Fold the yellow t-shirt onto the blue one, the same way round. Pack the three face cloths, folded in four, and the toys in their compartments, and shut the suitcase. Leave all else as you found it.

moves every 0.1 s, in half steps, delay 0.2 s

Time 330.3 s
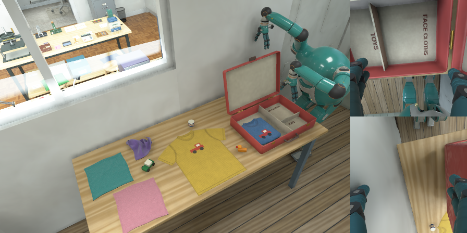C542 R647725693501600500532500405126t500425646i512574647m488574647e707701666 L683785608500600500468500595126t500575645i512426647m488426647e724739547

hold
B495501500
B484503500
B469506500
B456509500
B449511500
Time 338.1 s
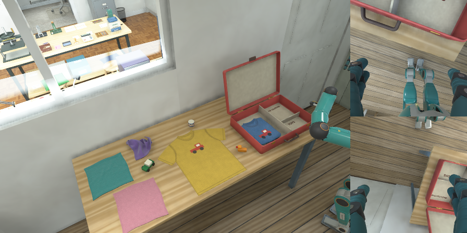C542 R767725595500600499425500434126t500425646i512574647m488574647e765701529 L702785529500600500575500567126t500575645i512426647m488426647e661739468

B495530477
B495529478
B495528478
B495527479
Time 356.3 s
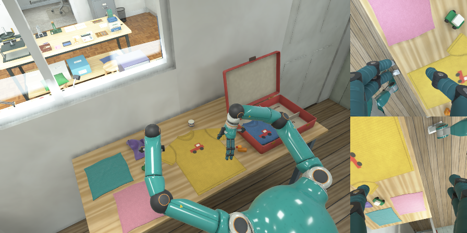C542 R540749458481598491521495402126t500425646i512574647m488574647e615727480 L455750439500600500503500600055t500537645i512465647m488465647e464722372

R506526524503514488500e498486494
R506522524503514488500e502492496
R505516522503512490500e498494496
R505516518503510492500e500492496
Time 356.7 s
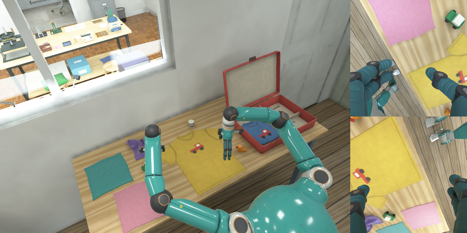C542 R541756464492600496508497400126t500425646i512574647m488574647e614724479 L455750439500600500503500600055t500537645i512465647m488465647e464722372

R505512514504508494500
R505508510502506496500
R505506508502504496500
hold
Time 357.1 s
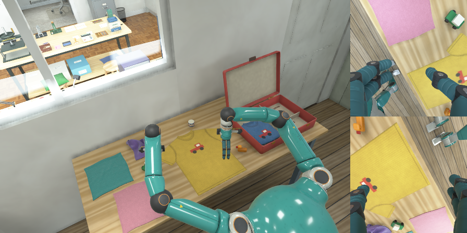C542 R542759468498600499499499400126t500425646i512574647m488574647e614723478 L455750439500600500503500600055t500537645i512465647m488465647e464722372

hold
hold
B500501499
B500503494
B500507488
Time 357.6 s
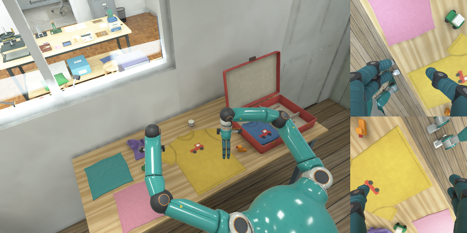C542 R543760469500600500497500400126t500425646i512574647m488574647e614723478 L455750439500600500503500600055t500537645i512465647m488465647e464722372

R498502500 B501511482
B501514476
B501517470
B502521465
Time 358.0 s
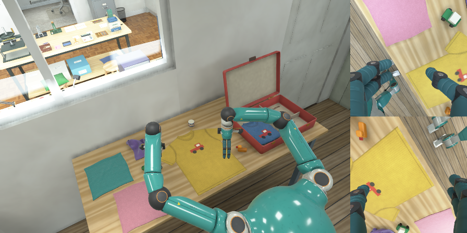C542 R544760470500600500492500400126t500425646i512574647m488574647e616723475 L455750445500600500508500600055t500537645i512465647m488465647e460722377

B502524460
B502526455
B502529451
B503531447
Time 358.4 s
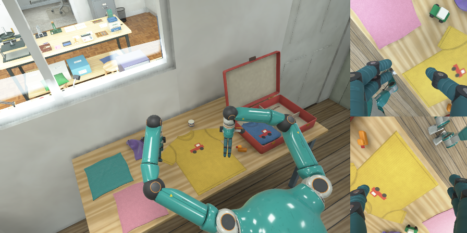C542 R547760472500600500482500402126t500425646i512574647m488574647e619723471 L456750456500600500518500598055t500537645i512465647m488465647e455722386

B503533444
B504534441
B504535439
B504537438
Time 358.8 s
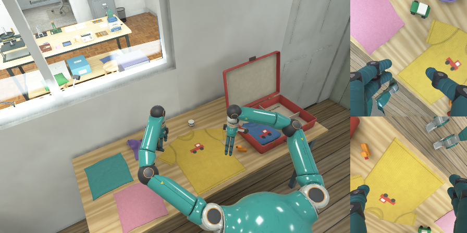C542 R553760474500600500466500406126t500425646i512574647m488574647e622723461 L459750474500600500535500594055t500537645i512465647m488465647e447722405

B504538437
B504537436
B504537435
B504537436
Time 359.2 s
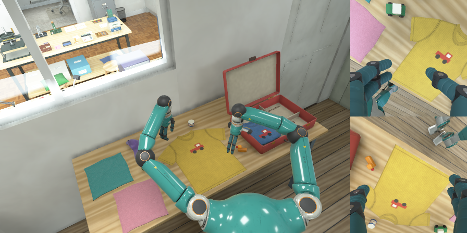C542 R559760476500600500448500414126t500425646i512574647m488574647e625723449 L467750493500600500552500585055t500537645i512465647m488465647e442722428

B503536438
B503535440
B503534442
B503533445
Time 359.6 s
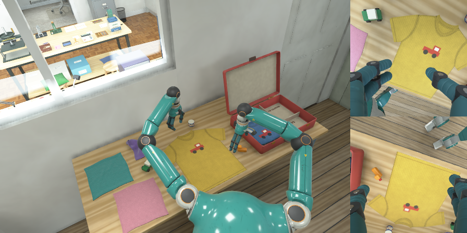C542 R566760476500600500432500426126t500425646i512574647m488574647e625723437 L480750511500600500568500573055t500537645i512465647m488465647e442722452

B503531448
B503527453
B502525457
B502522462
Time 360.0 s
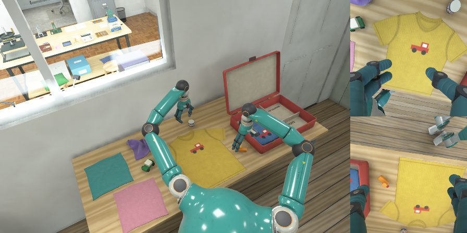C542 R571760475500600500421500439126t500425646i512574647m488574647e623723426 L492750524500600500579500561055t500537645i512465647m488465647e445722473

B502519467
B501516473
R502500500 B500513478
B500509484
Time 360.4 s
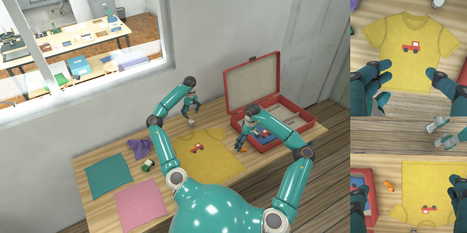C542 R575760474500600500415500448126t500425646i512574647m488574647e621723419 L502750532500600500586500552055t500537645i512465647m488465647e450722487

B501506490
hold
hold
hold
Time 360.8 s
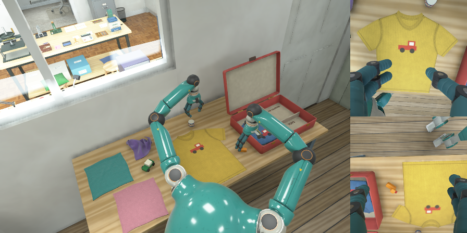C542 R576760473500600500412500452126t500425646i512574647m488574647e620723416 L506750534500600500588500548055t500537645i512465647m488465647e453722492

hold
hold
hold
hold
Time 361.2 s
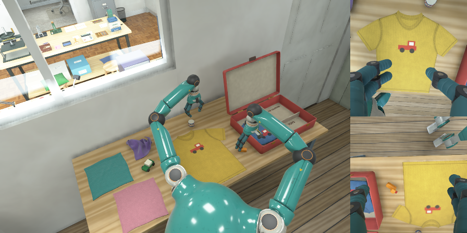C542 R576760473500600500413500452126t500425646i512574647m488574647e620723416 L506750534500600500588500548055t500537645i512465647m488465647e453722493

hold
R494524500t500508500i500492500m500492500e502496496 L503528512t500497500i500502500m500502500
R488550501t500512500i500488500m500488500e506498494 L506558526t500487498i500510499m500510499
R488558503t500511500i500489500m500489500e508512499 L506570532t500497500i500503500m500503500
R488556503t500508499i500490499m500490499e507522508 L506566532t500486497i500512498m500512498
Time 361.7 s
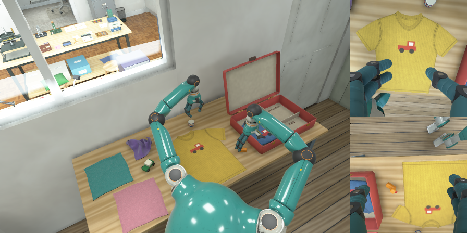C542 R576762473500600500413500451126t500427646i512571647m488571647e620723416 L506752535500600500588500548055t500536645i512465647m488465647e452723493

R488558501t500507500i500489500m500489500e507528510 L506566530500502500500t500504501i500498500m500498500
R488556501t500506500i500489500m500489500 L506566530
R488558501500502500500t500506500i500488500m500488500 L506566530
R486556501t500507500i500489500m500489500 L506564530
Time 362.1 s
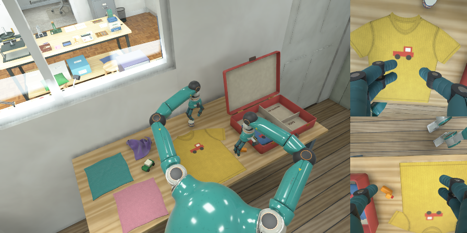C542 R573775474500600500412500452098t500440646i512556647m488556647e621726417 L508767542500600500588500548035t500526644i512474646m488474646e453728495

R488558501t500508500i500489500m500489500 L506566530t500501500
R488558501t500508500i500488500m500488500 L506566530
R488556501t500509500i500489500m500489500 L506566530
R488556501t500509500i500495500m500495500 L506566530
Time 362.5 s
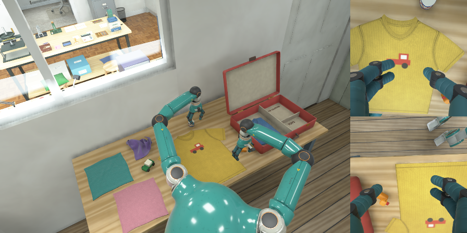C542 R570788474500600500412500452077t500449646i512542647m488542647e622733420 L509782549500600500588500547047t500533645i512469646m488469646e456733498

R488556501t500509500i500496500m500496500 L506566530500502500500
R488556503t500510500 L508566530
R488558501500502500500t500506499i500493499m500493499 L508566530
R486558501t500503500i500499500m500499500 L506566530
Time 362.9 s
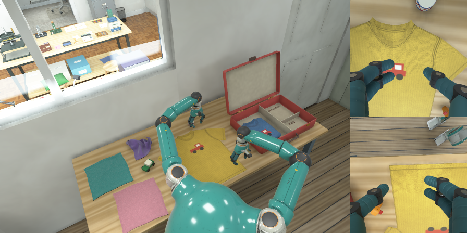C542 R567800474500600500412500452057t500459646i512533647m488533647e621739422 L510797556500600500588500547047t500533645i512469646m488469646e460740501

R488556501t500502500i500501500m500501500 L506566530
R488556501t500502500 L506566528
R488556503 L506564528
R488554501 L506560528
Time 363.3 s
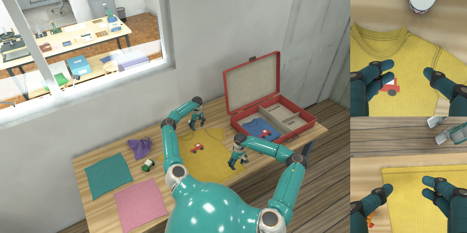C542 R564814474500600500412500453048t500466646i512531647m488531647e620747425 L512813563500600499588500547047t500533645i512469646m488469646e469750504

R492532501 L505536518
L502510506
hold
hold
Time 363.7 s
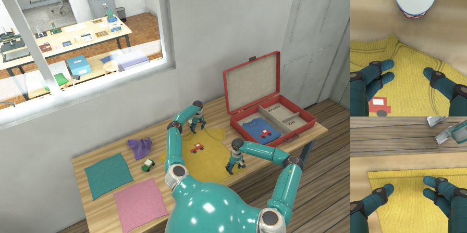C542 R562823474500600500412500453047t500467645i512531647m488531647e618752426 L513824568500600499588500547047t500533645i512469646m488469646e475755505

R500502500 L500502500
R500510500 L500510502
R500516500 L502516504500502500500
R498518500 L502518504
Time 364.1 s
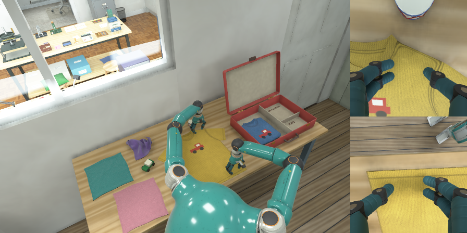C542 R562823474500600500412500453047t500467645i512531647m488531647e619752426 L513824568500600500588500547047t500533645i512469646m488469646e475755505

R498520500502502500500 L502518504
R498520500 L500520504
R498518498 L502518504
R500514500 L502516504
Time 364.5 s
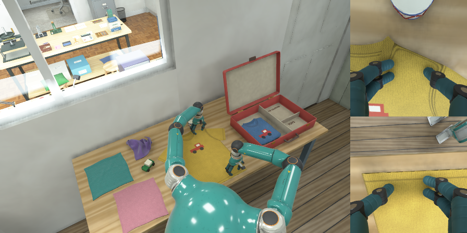C542 R562828474500600500411500454047t500467645i512531647m488531647e618754427 L513828569500600500589500546047t500533645i512469646m488469646e477758505

R502512500 L500514502i500500501m500500501
R502510500 L500510502m500501501
R502508500i500502501 Lt500501501i500501501
Rm500502501 L500508502
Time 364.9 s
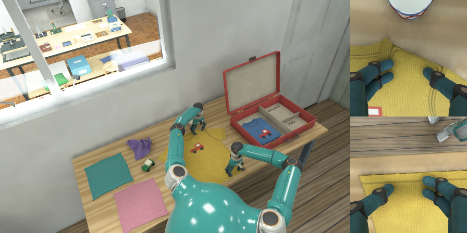C542 R561829474499600501411500454046t500467645i512530646m488530646e618755427 L514828569500600500589500546048t500532645i512468646m488468646e478759505

Ri500503501 L500508502502500500500
R502506500m500503501
hold
Ri500503501 L500508502
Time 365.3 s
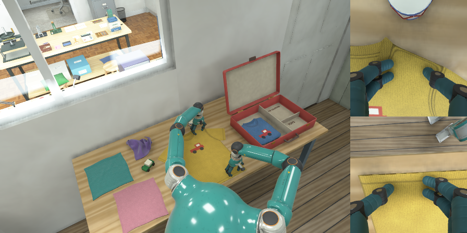C542 R561829474499600501411500454046t500467645i512531646m488531646e618755427 L514828569500600500589500546047t500532646i512468647m488468647e478759505

Lt500502500m500502500
Rm500503501
Ri500504502 Li500502500
Rt500504500i500498501m500497500 Lt500496500i500505500m500505500
Rt500505500i500496500m500495500
Rt500505500i500495500 L500506502t500495500i500505500m500505500
R502506502t500505500i500495500m500495500 Lt500495500i500505500m500505500
Rt500505500i500495500m500495500 Lt500495500i500505500m500505500
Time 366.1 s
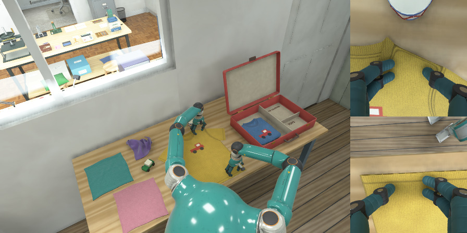C542 R561829474499600501411500454043t500470645i512530647m488529647e618755427 L514828569500600501589500546043t500531645i512470647m488470647e478759505

Rt500505500i500496500m500495500 L500508500t500495500i500505500m500505500
Rt500505500i500496500m500495500 Lt500495500i500505500m500505500
R502508500t500505500i500496500m500495500 Lt500495500i500505500m500505500
Rt500505500i500496500m500495500 Lt500495500i500505500m500504500
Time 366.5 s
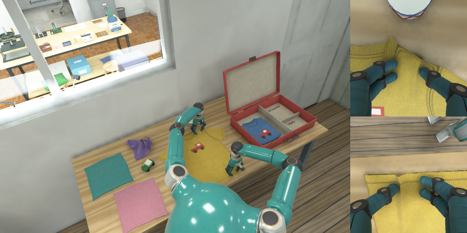C542 R561829474499600501411500454032t500476645i512525646m488525647e618755427 L514828569500600501589500546033t500525645i512475647m488475646e477759505

Rt500505500i500496500m500495500 Lt500495500i500505500m500504500
R504506500t500505500i500496500m500495500 Lt500495500i500505500m500504500
Rt500505500i500496501m500495500 Lt500495500i500505500m500504500
Rt500505500m500495500 Lt500495500i500505500m500504500
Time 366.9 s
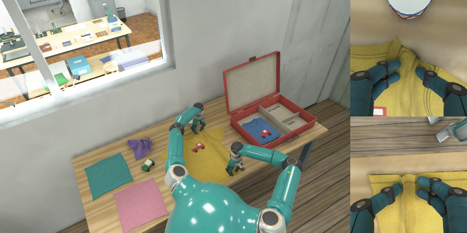C542 R561829474500600501411500454021t500482645i512520646m488519646e618755427 L514828569500600501589499546022t500519645i512481646m488480646e477758505

Rt500505500i500496500m500495500 Lt500495500i500505500m500504500
R502508502t500505500i500495500m500495500 Lt500495500i500505500m500504500
Rt500505500m500495500 Lt500495500i500505500m500504500
R502506500t500505500i500496501m500495500 Lt500495500i500505500m500504500
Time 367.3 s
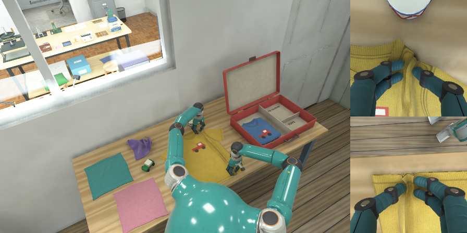C542 R561829474500600501411500454012t500486646i512517646m488515647e618755427 L514828569500600501589499546013t500514645i512485646m488484646e477758505

Rt500506500i500496501m500495500 Lt500495500i500505500m500504500
Rt500506500i500495500m500495500 Lt500495500i500505500m500504500
Rt500506500i500495500m500495500 Lt500500499i500506500m500504501
Rt500501499i500494500m500494500 Lt500500499i500506499m500505500
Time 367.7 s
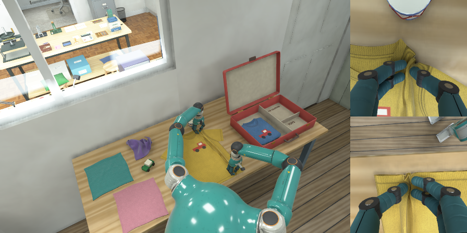C542 R562829474500600501411500454003t500491646i512512647m488510647e618755427 L514828569500600501589499546005t500510646i512489647m488487646e477758505

Ri500493499m500493499 Li500507499m500506499
Ri500492499m500492499 L498508502i500507499m500506499
R502508500i500493499m500497499 Lt500499500i500501500m500506500
Ri500498499m500497499
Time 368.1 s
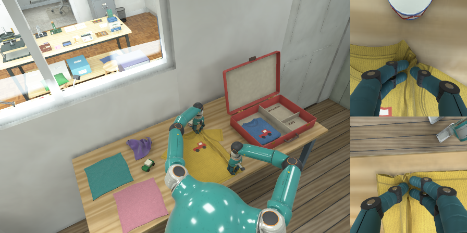C542 R561829474500600501411500454000t500491647i512509648m488507648e618755427 L514828569500600501589499546003t500511646i512492647m488490647e477758505

Rt500515493i500490495m500489495 Li500500499m500506499
R504506502t500526486i500482490m500480490 Lt500487494i500511495m500509495
Rt500532479i500476486m500474485 L500508500t500477488i500519491m500517491
R502506500t500531480 L500506500t500469481i500526486m500523486
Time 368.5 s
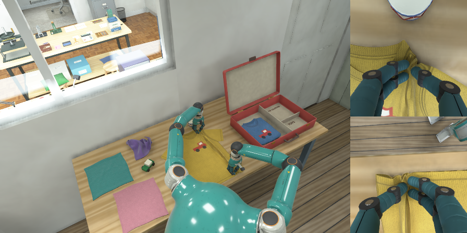C542 R561829474500600501411500454000t500490646i512506647m488506648e618755427 L513828569500600501589500546002t500512646i512493647m488493648e477758505

R502508500
Rm500476486 Lm500523487
L498508500
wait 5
L498510500
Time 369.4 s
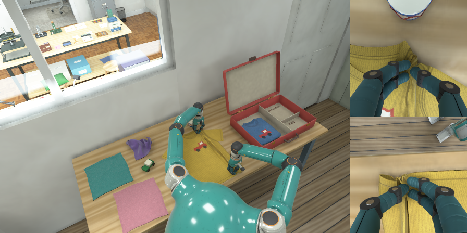C542 R561829474500600501411500454000t500492646i512505646m488505647e618755427 L514828569500600501589499546000t500511645i512495647m488494646e477758505

hold
L498508500
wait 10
R498494496 L494498498
R494482494498500500500 L490488497498500502500
R492474495 L488478497
R490472493498498500500 L488474495
R488474493 L486474495498500500500
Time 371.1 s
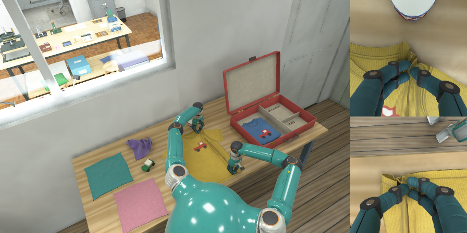C542 R560826473500600500411500454000t500492645i512505646m488505647e618754427 L512826568500600500589500546000t500511645i512495647m488494646e476758505

R486476493 L486476495
R486476493 L486478493
R483476491 L485478491
R483476491 L483476491
